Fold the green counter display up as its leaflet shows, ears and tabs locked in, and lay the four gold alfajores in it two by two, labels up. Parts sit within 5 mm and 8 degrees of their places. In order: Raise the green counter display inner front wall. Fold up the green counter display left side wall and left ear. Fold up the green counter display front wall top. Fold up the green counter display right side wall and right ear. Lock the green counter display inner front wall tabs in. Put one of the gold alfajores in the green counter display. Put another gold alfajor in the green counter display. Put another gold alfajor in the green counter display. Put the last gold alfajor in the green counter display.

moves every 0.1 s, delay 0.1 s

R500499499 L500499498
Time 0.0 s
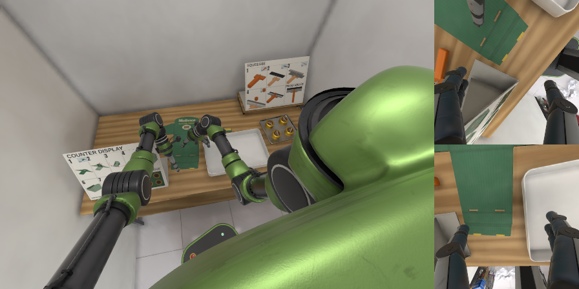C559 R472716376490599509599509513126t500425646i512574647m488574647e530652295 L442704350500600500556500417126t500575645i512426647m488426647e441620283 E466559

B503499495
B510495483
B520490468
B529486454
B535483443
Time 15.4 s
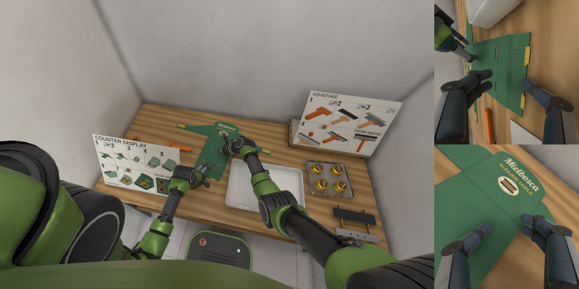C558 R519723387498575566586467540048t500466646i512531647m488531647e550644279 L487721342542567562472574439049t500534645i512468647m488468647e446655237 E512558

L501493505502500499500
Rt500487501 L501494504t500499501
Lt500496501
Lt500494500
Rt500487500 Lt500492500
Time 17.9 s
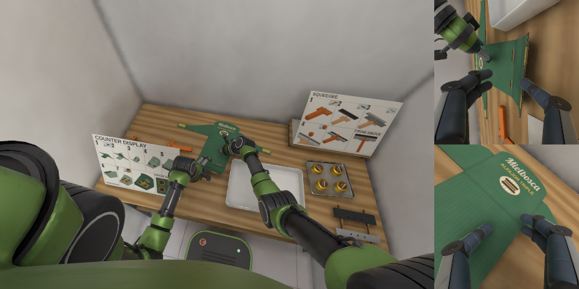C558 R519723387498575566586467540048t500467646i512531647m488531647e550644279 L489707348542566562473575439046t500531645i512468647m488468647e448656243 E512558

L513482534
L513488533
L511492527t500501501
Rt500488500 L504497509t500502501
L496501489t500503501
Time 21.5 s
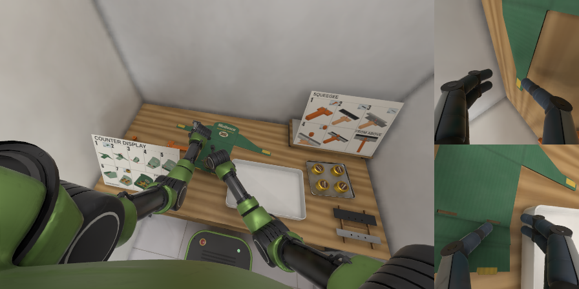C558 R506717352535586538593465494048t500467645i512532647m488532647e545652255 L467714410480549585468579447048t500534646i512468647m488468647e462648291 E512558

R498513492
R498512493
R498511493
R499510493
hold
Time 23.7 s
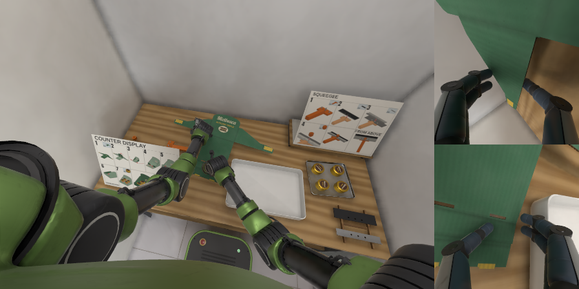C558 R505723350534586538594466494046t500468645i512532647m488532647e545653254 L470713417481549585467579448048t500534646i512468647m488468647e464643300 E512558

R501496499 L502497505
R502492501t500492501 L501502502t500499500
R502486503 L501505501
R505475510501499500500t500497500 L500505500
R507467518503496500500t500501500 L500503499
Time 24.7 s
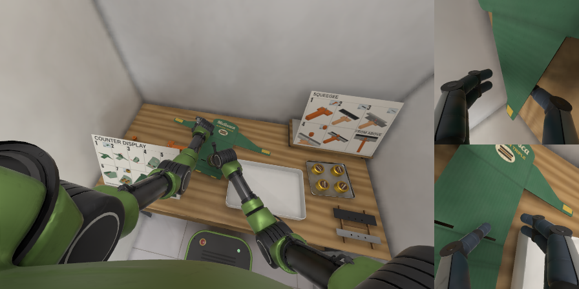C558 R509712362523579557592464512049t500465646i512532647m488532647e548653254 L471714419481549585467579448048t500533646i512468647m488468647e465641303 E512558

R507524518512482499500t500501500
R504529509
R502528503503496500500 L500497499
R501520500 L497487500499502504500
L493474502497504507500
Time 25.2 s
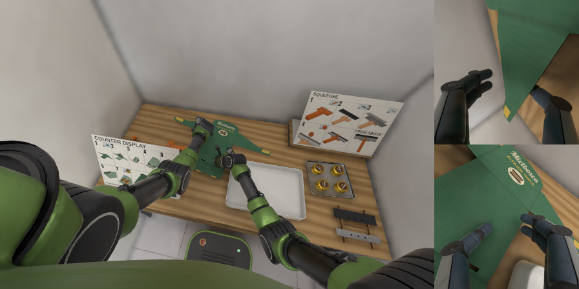C558 R512721371508567574586459529047t500468645i512532647m488532647e550652256 L471714419481549585467579448048t500533646i512468647m488468647e465641303 E512558

L486459505494506504500
Rt500496501 L479448508491507497500
Rt500495501 L476441509488508485500
Rt500494502 L479439508486509475500
L496442500486514468500
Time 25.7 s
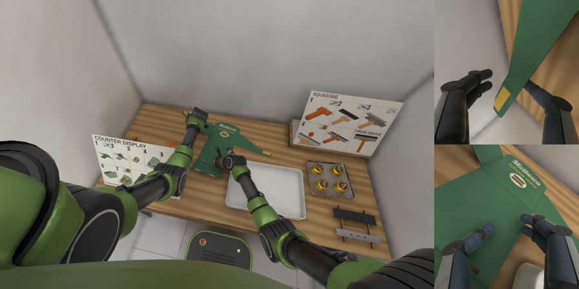C558 R512723372507567574587459529044t500470645i512532647m488532647e550652257 L464696422491559580465574442048t500533646i512468647m488468647e458642303 E512558

Rt500493502 L518448492489518465500t500499499
Rt500492502 L539461484492516467500
L552475479494511473500
Rt500491501 L560492477494506480500
Rt500490501 L561508477495503487500
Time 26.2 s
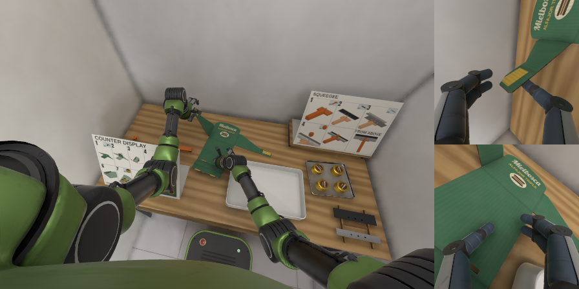C558 R512723372507567574587459529044t500470645i512532647m488532647e550652257 L473680418530564570485576437047t500533645i512468647m488468647e454641304 E512558

Rt500490501 L557524479496502495500
Rt500489501 L550538481497502502500t500501501
L542549484498501505500
L535554487499501505500
Rt500489502 L525550490
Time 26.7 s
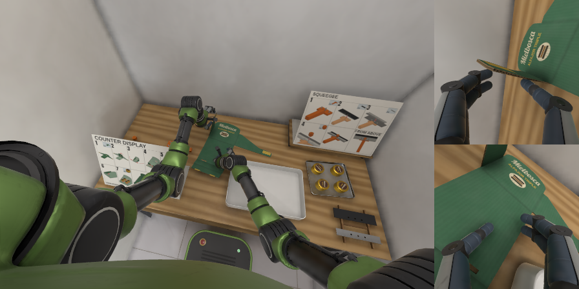C558 R512723372507566574587459529046t500469645i512532647m488532647e550652257 L495690410537566565488573433048t500533645i512468647m488468647e460643301 E512558

L518543492
Rt500488502 L513535493
Rt500488501 L511529494
L510525495t500501500
Rt500488501 L510522496
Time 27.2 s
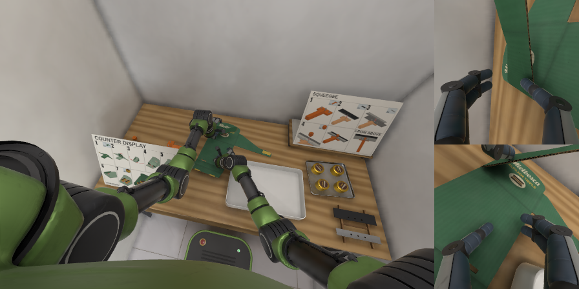C558 R512723372507566574587459529046t500468645i512532647m488532647e550652257 L504709407536567565486573433048t500533646i512468647m488468647e464643300 E512558

Rt500487501 L507515497
hold
hold
Rt500487501
hold
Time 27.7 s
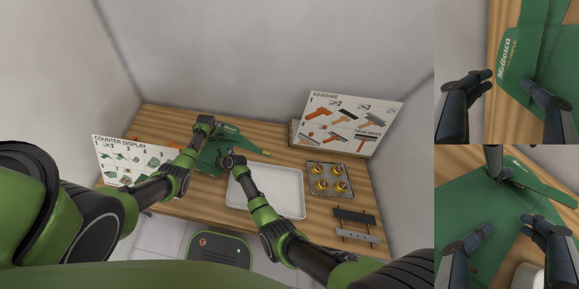C558 R512723372507566574587459528047t500467645i512532647m488532647e550652257 L506713406536567565486573433048t500533646i512468647m488468647e465642301 E512558

hold
Rt500486501
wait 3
Rt500486501
hold
hold
Rt500485501
hold
L499500500
hold
hold
L499500500
hold
hold
L496489502
L492477504501501500500
L486464507500501498500
Rt500485502 L480459508499501495500
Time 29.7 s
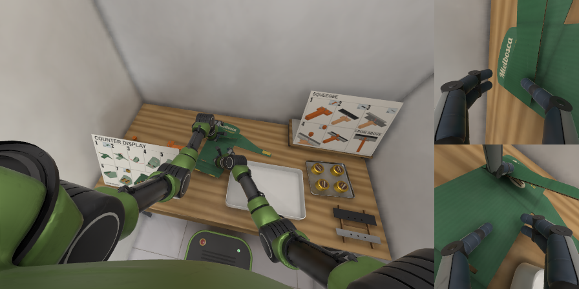C558 R512723372507566574587459528047t500467645i512532647m488532647e550652257 L505711407536567565486573433048t500533646i512468647m488468647e464643301 E512558

L474458510497501490500
L470462511495501485500
Rt500484501 L471469511494501484500
L473477509495500486500
L477484508496500489500
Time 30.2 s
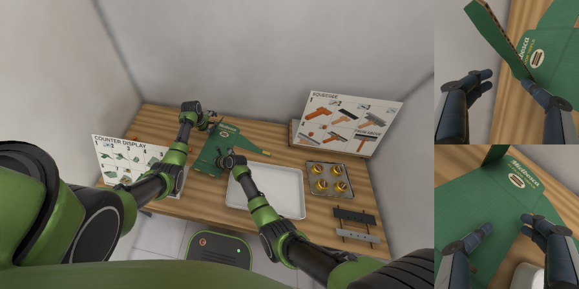C558 R512722372507566574587459528047t500467646i512532647m488532647e550652257 L495695411546564562495571430048t500533646i512468647m488468647e458642303 E512558

L479489506496500491500
L480492505497500492500
L480494504497500493500
L480495502498500493500
L480496498498500494500
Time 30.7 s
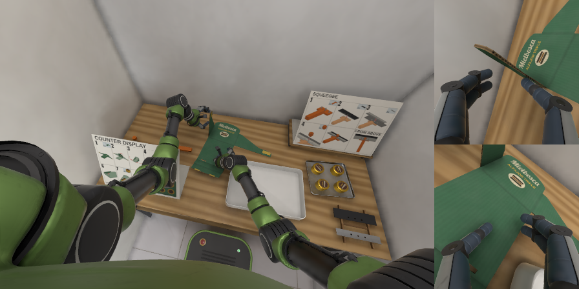C558 R512722372507566574587459529047t500467646i512532647m488532647e550652257 L486690413555560558506567426048t500533646i512468647m488468647e451639308 E512558

L477496489498500495500
Rt500484500 L475496481497499496500t500496500i500505500m500505500
L477492474494492493500t500495500
L483486473490484490500t500495500i500505500m500505500
L492480478485475485500t500495500i500505500m500505500
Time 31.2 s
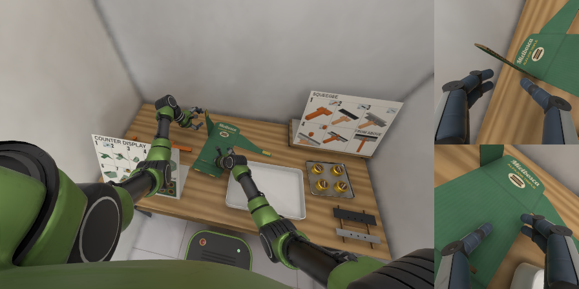C558 R512722372507566574587459529047t500467645i512532647m488532647e550652257 L477688409558558557512563424043t500531646i512471647m488471647e448642304 E512558

L500475485481469482500t500497500i500501500m500501500
L505473491479467480500t500493498i500505499m500505499
Rt500485501 L507473493478466479500t500497500i500502500m500502500
L507473495478465479500t500494499i500505499m500505499
L507473494478465479500t500501501i500500501m500500501
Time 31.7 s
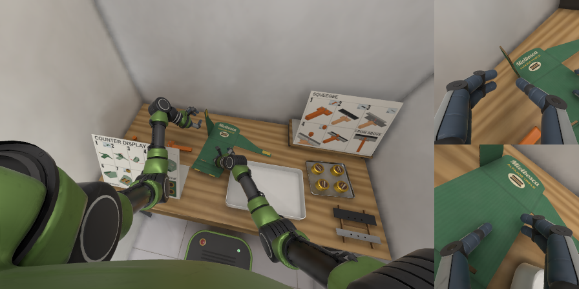C558 R512722372507566574587459528048t500467645i512532647m488532647e550652257 L477677402545562565562531428030t500523645i512477646m488477646e447648293 E512558

L507473495478466479500
L507477496480469480500i500499500m500499500
L507487502485476484500t500501500
L508499507490484490500
L506504507
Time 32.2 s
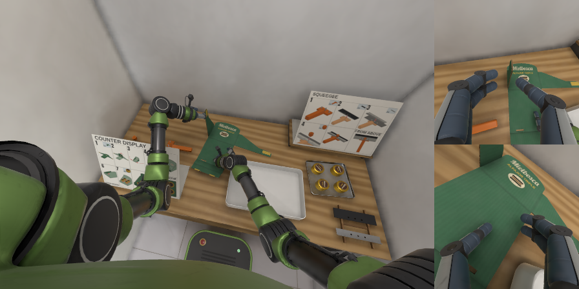C558 R512722372507566575587459528048t500467645i512532647m488532647e550652257 L479669402534569564590496456030t500524646i512477647m488477647e449649290 E512558

hold
L501501502500499499500
L500500500
Rt500486502
hold
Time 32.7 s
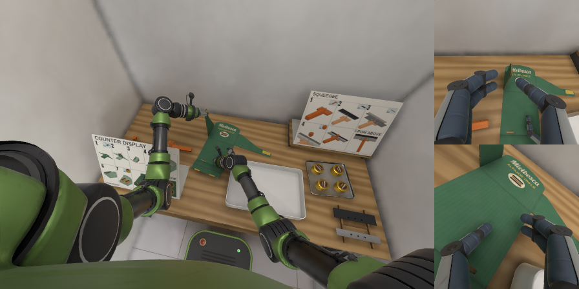C558 R512722372507566574587459528048t500467645i512532647m488532647e550652257 L481670403533570563592490463030t500524645i512477646m488477646e449649290 E512558

L501502502t500495500i500504500m500504500
L505508506500500501500
L509513510501500502500t500495500i500504500m500504500
L511516513t500496500i500504500m500504500
L511516513501500502500t500499500i500501500m500501500
L511516513501500502500t500494498i500504499m500504499
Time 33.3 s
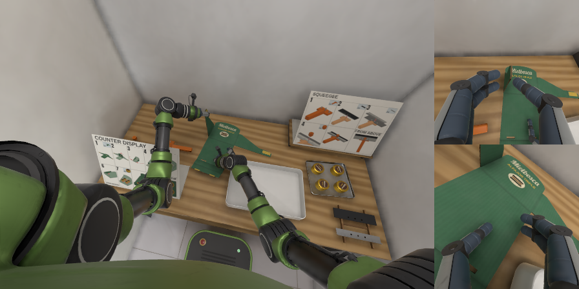C558 R512722372507566574587459528047t500467646i512532647m488532647e550652257 L483674407532570564592492463019t500518645i512482646m488482646e450648293 E512558

Rt500486501 L508512510501500502500t500495500i500504500m500504500
L505507506
Lt500497501i500503501m500503501
Lt500496500i500504500m500504500
Rt500486500 Lt500495500i500505500m500505500
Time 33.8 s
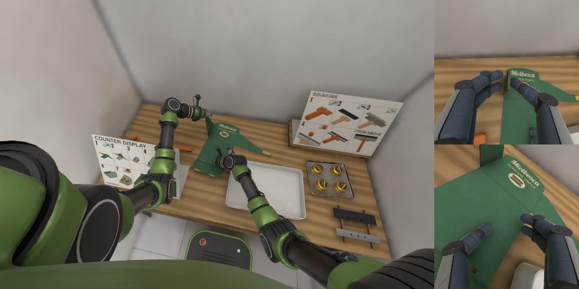C558 R512722372507566574587459529047t500467646i512532647m488532647e550652257 L486678410531570564593494463010t500513645i512486646m488486646e451647295 E512558

L500500499t500495500i500505500m500505500
Lt500496500i500505500m500505500
Lt500499500i500505500m500505500
Lt500497499i500502499m500502499
Lt500491496i500506497m500506497
